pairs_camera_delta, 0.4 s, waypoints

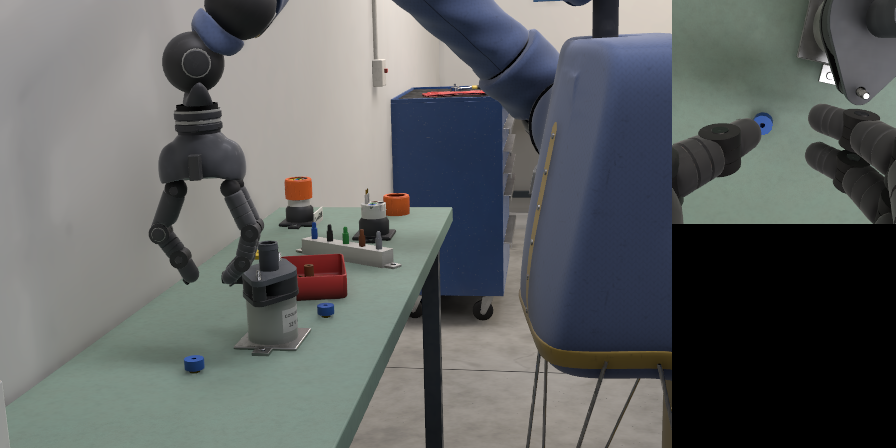R -163 56 1261, 6 98 20, 100 -4 -7, 32, tips 0 -28 176, 15 26 178, -15 27 178. Base. Camera 435, -4 -98 -20

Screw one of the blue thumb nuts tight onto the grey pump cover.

position x=-25 y=+63 z=-23 rotation rx=-0.1 ry=-4.0 rz=+0.1 grip=+1 thumb thumb_x=+0 thumb_y=+0 thumb_z=+0 index index_x=+0 index_y=+0 index_z=+0 middle middle_x=+0 middle_y=+1 middle_z=+0 | base forward=+0 left=+0 turn_left=+0.0
